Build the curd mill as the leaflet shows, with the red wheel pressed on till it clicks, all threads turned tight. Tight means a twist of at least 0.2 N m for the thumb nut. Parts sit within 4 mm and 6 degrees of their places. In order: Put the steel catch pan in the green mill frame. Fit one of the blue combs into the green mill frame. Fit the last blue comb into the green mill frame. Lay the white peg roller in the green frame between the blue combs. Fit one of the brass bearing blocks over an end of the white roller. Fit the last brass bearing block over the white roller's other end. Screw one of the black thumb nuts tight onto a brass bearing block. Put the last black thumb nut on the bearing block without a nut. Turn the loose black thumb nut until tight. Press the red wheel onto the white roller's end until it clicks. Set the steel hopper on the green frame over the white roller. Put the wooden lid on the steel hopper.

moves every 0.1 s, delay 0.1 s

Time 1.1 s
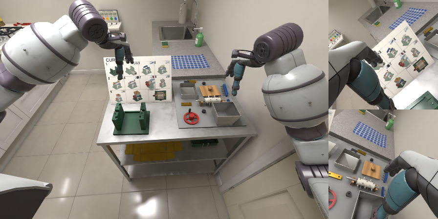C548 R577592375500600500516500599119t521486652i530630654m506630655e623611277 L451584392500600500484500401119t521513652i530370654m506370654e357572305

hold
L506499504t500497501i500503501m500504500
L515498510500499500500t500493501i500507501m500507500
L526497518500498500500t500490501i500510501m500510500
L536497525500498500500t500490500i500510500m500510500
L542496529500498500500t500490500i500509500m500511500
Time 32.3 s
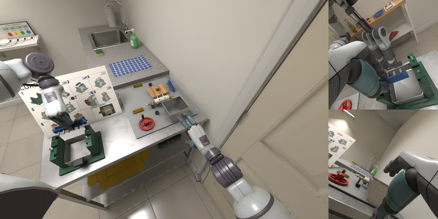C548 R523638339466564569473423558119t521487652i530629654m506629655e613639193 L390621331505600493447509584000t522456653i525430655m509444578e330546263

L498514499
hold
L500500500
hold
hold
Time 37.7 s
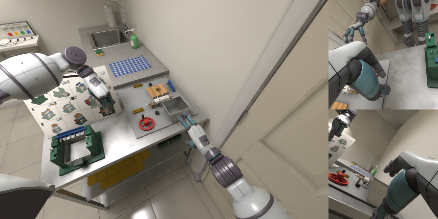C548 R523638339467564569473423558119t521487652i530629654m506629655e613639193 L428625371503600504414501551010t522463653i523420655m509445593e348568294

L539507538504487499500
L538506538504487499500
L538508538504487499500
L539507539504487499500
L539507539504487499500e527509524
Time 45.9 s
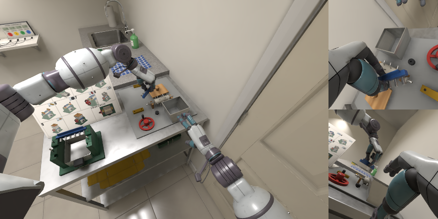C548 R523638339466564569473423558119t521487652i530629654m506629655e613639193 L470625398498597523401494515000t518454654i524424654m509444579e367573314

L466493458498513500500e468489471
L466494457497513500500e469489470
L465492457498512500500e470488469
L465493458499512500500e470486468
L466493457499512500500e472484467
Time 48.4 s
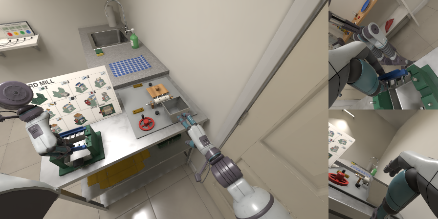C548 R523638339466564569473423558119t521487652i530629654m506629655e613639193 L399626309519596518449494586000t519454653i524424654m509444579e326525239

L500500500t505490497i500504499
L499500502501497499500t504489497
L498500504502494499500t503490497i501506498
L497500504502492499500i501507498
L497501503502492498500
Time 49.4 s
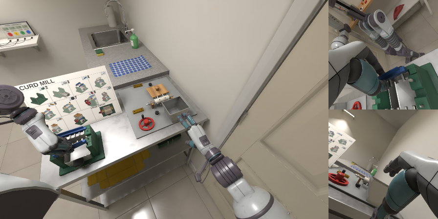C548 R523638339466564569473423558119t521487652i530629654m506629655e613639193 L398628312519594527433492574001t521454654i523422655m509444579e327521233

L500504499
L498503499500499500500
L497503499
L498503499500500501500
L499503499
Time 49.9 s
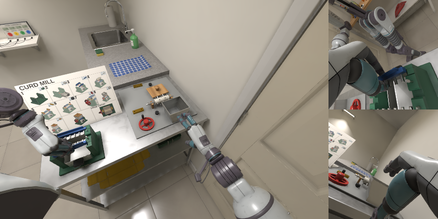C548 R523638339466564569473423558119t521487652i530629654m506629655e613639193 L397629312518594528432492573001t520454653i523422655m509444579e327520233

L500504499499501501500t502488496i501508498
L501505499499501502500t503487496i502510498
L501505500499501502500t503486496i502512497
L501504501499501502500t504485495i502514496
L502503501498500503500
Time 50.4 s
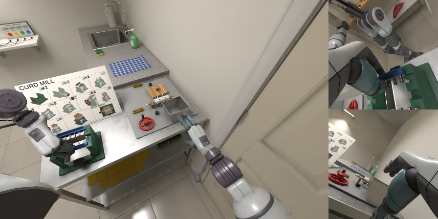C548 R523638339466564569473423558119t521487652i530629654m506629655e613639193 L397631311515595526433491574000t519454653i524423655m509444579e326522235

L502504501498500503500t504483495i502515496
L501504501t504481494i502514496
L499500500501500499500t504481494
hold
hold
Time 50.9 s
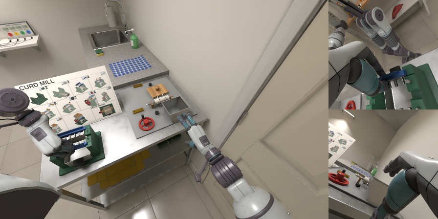C548 R523638339466564569473423558119t521487652i530629654m506629655e613639193 L397631311514596525433490574000t518455654i524425654m509444579e326522236

hold
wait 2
L500500500501500499500
L500501499504500500500
L500501498506500501500
L501501498507500501500t506481494
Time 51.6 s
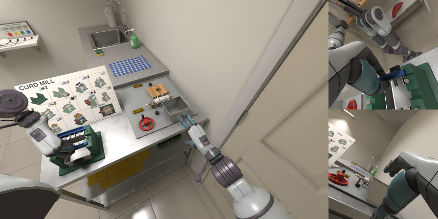C548 R523638339466564569473423558119t521487652i530629654m506629655e613639193 L397631311514595529433487573000t519455654i524425654m509444579e327520234

L501501498507500501500
L501502498505500501500
L500502499503500500500
L500501500
hold
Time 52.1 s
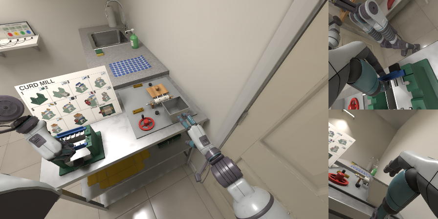C548 R523638339466564569473423558119t521487652i530629654m506629655e613639193 L397632311513592538433480571000t519455654i524425654m509444579e327518231

hold
L500500500t505483494i501511496
Lt502492498i500505499
Lt500501500i501500500
Li500499500
hold
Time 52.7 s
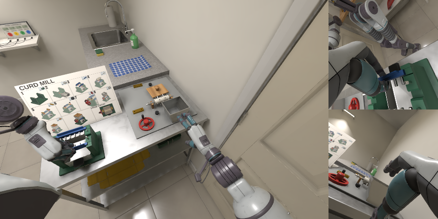C548 R523638339466564569473423558119t521487652i530629654m506629655e613639193 L398632311513592538433480572002t518456654i524424654m509444579e327518231

Lt501501500i500499500
Lt501502500i500498500
Lt501507500i499494500m500501502
Lt502514499i498490500m500501507
Lt502518498i498488500m500500507
Lt502517498i498488500m500500507
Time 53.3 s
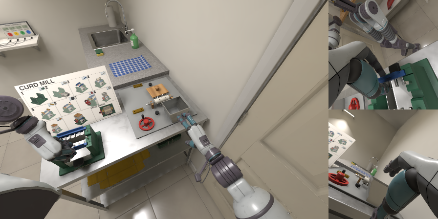C548 R523638339466564569473423558119t521487652i530629654m506629655e613639193 L398632311513592538433480572016t520466653i523415654m509445583e327518231

Lt501510500i499489500m500500506
Lt500507501i499489500m500501506
Lt500507501i500489500
Lt500509500i500489500
Lt500510500i500489500
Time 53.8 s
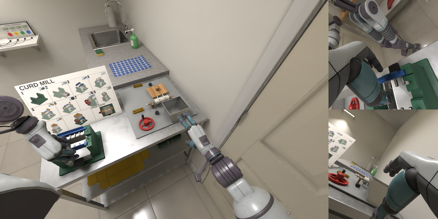C548 R523638339466564569473423558119t521487652i530629654m506629655e613639193 L398632311513592538433480571042t521483653i521396654m509446592e327518231

Lt500511500i500489500
Lt500511500i500490500
Lt500511500i500490500
Lt500511500i500490499
Lt500508500
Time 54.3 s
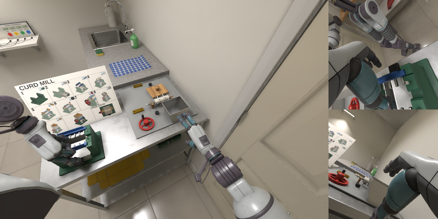C548 R523638339466564569473423558119t521487652i530629654m506629655e613639193 L398632311513592538433480572068t521501653i521378654m509446592e327518231

Li500498500
Li500501500
Li500502501
Li500502500
hold
Li500501500
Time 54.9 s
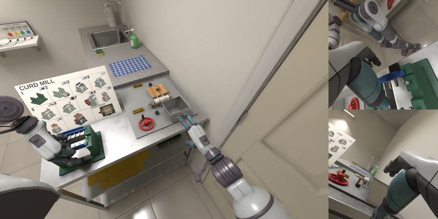C548 R523638339466564569473423558119t521487652i530629654m506629655e613639193 L398632311513592538433480572075t521507653i521377654m509446592e327518231

L500492500
L500480500
L504467503500499500500
L509458508499497500500
L519464520497493499500
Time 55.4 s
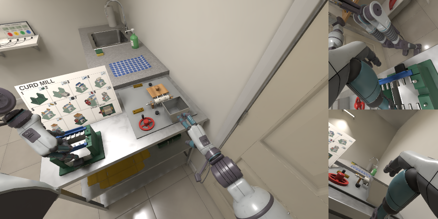C548 R523638339466564569473423558119t521487652i530629654m506629655e613639193 L399619313512592538432480570075t521507653i521377654m509446592e328515227

L531478532495488497500
L538491540494486496500
L539497543494485496500
L540499541495485497500
L541499540495485497500
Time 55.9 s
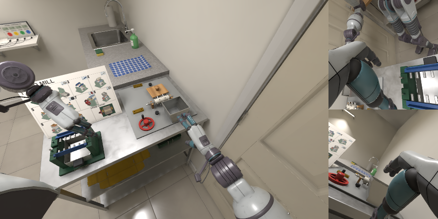C548 R523638339467564569473423558119t521487652i530629654m506629655e613639193 L418613331508595530415491552075t521507653i521377654m509446592e327531247

L541499540495485497500
L541501541495485496500
L540504541496485497500
L540506541496485497500e518533544
L540507541496484498500
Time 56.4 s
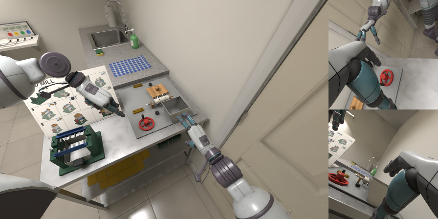C548 R523638339467564569473423558119t521487652i530629654m506629655e613639193 L439614353506597522404500527075t521507653i521377654m509446592e334553273

L540508540496484498500
L540510540496485498500
L540512540496485498500
L539514540497485499500
L539516539497485499500e531519536
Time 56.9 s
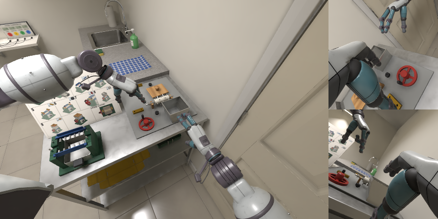C548 R523638339467564569473423558119t521487652i530629654m506629655e613639193 L460619374503599513400503499075t521507653i521377654m509446592e349568295

L539518538497485499500
L538517539497485500500
L538519538496485500500
L538520539497485500500
L537521537497486500500
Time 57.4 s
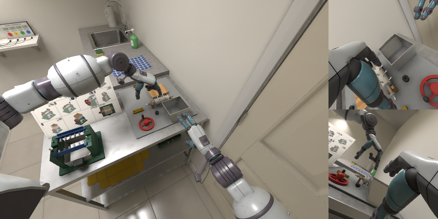C548 R523638339467564569473423558119t521487652i530629654m506629655e613639193 L480628395501600505404502471075t521507653i521377654m509446592e368578314

L535521535497486500500e538511526
L527520528499489500500
L517519518500493500500
L508514508
L502506503501499500500
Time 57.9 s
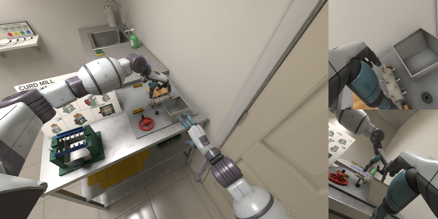C548 R523638339467564569473423558119t521487652i530629654m506629655e613639193 L493638407501600500410501456075t521507653i521377654m509446592e383583323

hold
hold
hold
L500501500
L501502499
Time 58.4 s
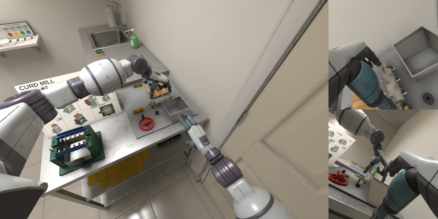C548 R523638339466564569473423558119t521487652i530629654m506629655e613639193 L493638407501600501410501456075t521507653i521377654m509446592e383583323

L502507497500499499500
L503512496
L502515498
L501513499
L500508500
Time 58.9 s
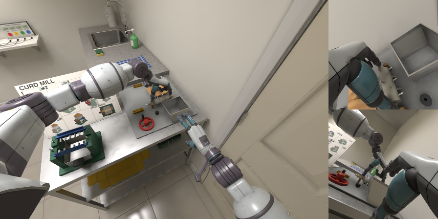C548 R523638339466564569473423558119t521487652i530629654m506629655e613639193 L494644406501600501411502455075t521507653i521377654m509446592e383586322

hold
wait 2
Lt500497500i500504500
Lt500493500i500507500
Lt500491500i500509500
Lt500490500i500509500
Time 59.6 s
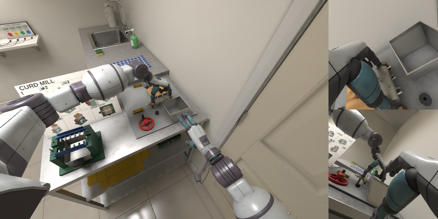C548 R523638339466564569473423558119t521487652i530629654m506629655e613639193 L494644406501600501411502455069t521503653i521382654m509446592e383586322

Lt500493501i500507501
Lt500482502i501518502m500500497
Lt501471501i502529501m500501496
Lt501469500i502530500m500500496
Lm500500496
Li503530500m500500496
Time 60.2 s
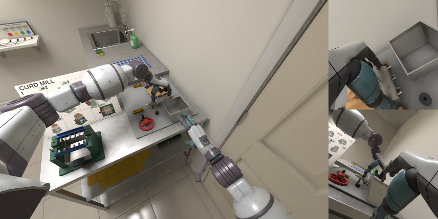C548 R523638339466564569473423558119t521487652i530629654m506629655e613639193 L494644406501600501411502455063t521499653i521386655m509446588e383586322

Lm500500496
Lm500500496
hold
L500497500m500500496
L500486500
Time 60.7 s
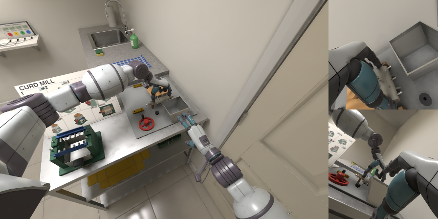C548 R523638339466564569473423558119t521487652i530629654m506629655e613639193 L494644406501600501411502455063t521499653i522386655m509446582e383586322

L498472498
L493459493m500499498
L484460485e479480494
L471471475e467482483
L461484467e459486472
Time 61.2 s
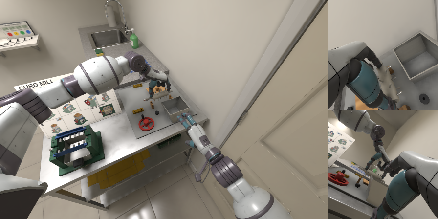C548 R523638339466564569473423558119t521487652i530629654m506629655e613639193 L489628402501600502411502455064t521499653i522386655m509445578e373578318

L457491463499501500500e457487467
L457489464e458484465
L458489464e460482463
L458489464e461480461
L458489464e463477459
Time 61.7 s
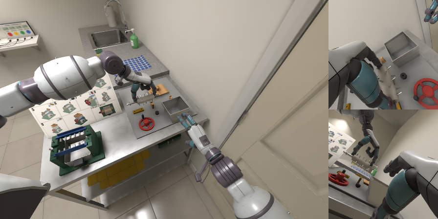C548 R523638339466564569473423558119t521487652i530629654m506629655e613639193 L469623385501600502410502456064t521499653i522386655m509445578e355572303

L457491463t503469500e466475457
L457488464e468471455
L457490464499501500500e470469454
L458490464
L458489464
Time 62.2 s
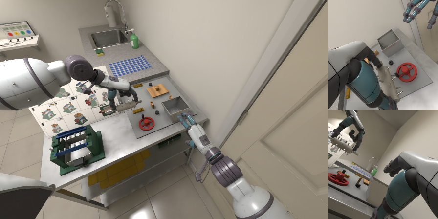C548 R523638339466564569473423558119t521487652i530629654m506629655e613639193 L444617363501600502410502456064t522499654i522386655m509445578e334553274

L458488464
L458489464
L458489464
L457489464499501500500
L457490464
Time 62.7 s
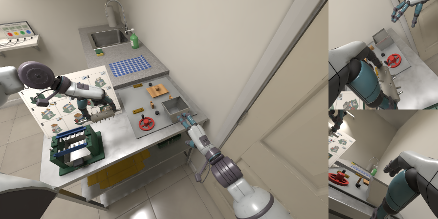C548 R523638339466564569473423558119t521487652i530629654m506629655e613639193 L421612343501600502410502456064t523499654i522386655m509445578e326530245

L457492464e501464449
L457495464t500470499
L459503466
L464517471
L473527478
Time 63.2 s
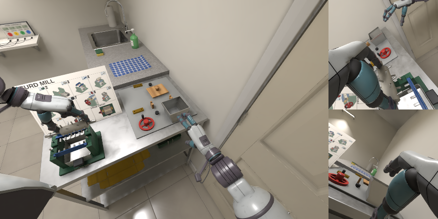C548 R523638339466564569473423558119t521487652i530629654m506629655e613639193 L399611325502600502410502457064t522499654i522385655m509445578e328514221

L486528490
L496523498
L500512500
L500502500
hold
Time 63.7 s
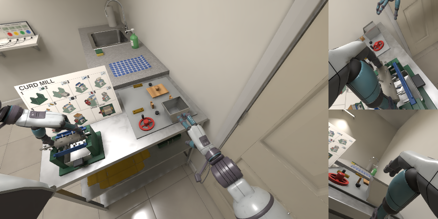C548 R523638339466564569473423558119t521487652i530629654m506629655e613639193 L394622320502600501410502457064t522499653i522385655m509445578e328515220

hold
hold
hold
L500500502
L499500503
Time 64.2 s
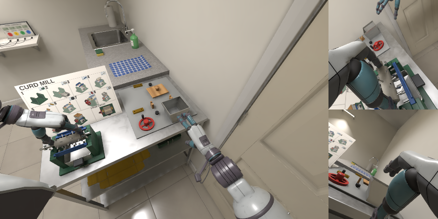C548 R523638339466564569473423558119t521487652i530629654m506629655e613639193 L394622320502600501410502457064t522499653i522385655m509445578e328515221

L499501503
L499502502
L500504501
L500504500
L500504500
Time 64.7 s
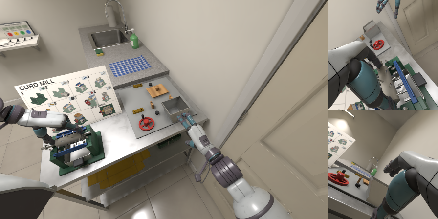C548 R523638339466564569473423558119t521487652i530629654m506629655e613639193 L393624321502600501410502457064t522499653i522385655m509445578e328516223

L500504500
L500504500
L500504500
L500504500
L500504499
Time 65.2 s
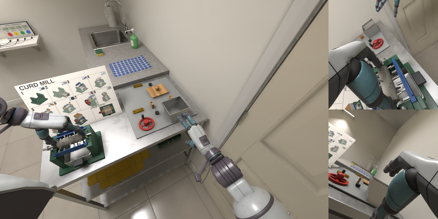C548 R523638339466564569473423558119t521487652i530629654m506629655e613639193 L393627321502600501410502457064t522499653i522385655m509445578e327517224

L500504499
L500504500
hold
L500500500
hold
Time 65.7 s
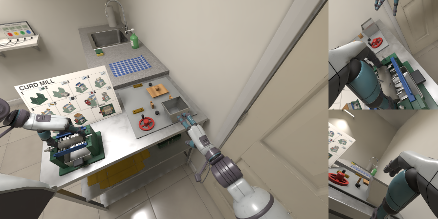C548 R523638339466564569473423558119t521487652i530629654m506629655e613639193 L393629321501600501410502457064t522499653i522385655m509445578e327518225

hold
L500501500t501480501i501520501
Lt500495501i500505501
L500500500t500501500i500499500
hold
Lt500501500
Li500499500
Lt500503500i500497500
Lt500505500i500495500m500501505
Lt500504500m500501507
Lt500501500m500500507
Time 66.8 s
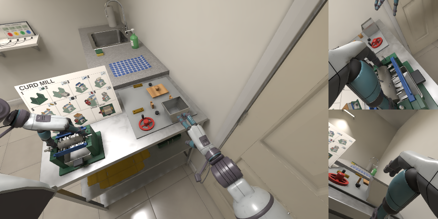C548 R523638339466564569473423558119t521487652i530629654m506629655e613639193 L393629321501600501410502457074t522507653i522378655m509446583e327518225

Lm500500508
Lm500500507
Lm500500505
hold
L500497500m500500501
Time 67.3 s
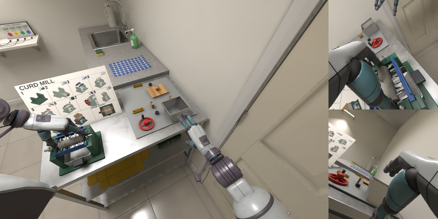C548 R523638339466564569473423558119t521487652i530629654m506629655e613639193 L393629321501600501410502457074t522506653i522378655m509446592e327518225

L500487500
L503478502
L510472510
L518474519499500500500
L528487529
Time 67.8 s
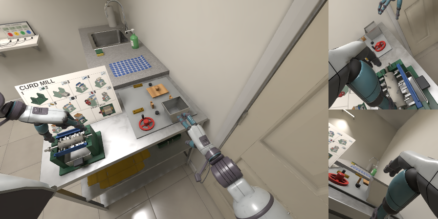C548 R523638339466564569473423558119t521487652i530629654m506629655e613639193 L396619325501600501410502457074t522506653i522378655m509446592e327516224

L534499537
L536504540
L536504539
L536506537
L536508537
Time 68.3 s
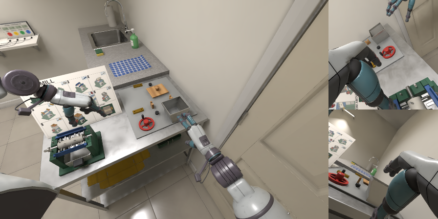C548 R523638339467564569473423558119t521487652i530629654m506629655e613639193 L416619346501600500410501457074t522506653i522378655m509446592e327534249

L535512537
L535516537501500501500
L534519536
L533521535e519533542
L532524534
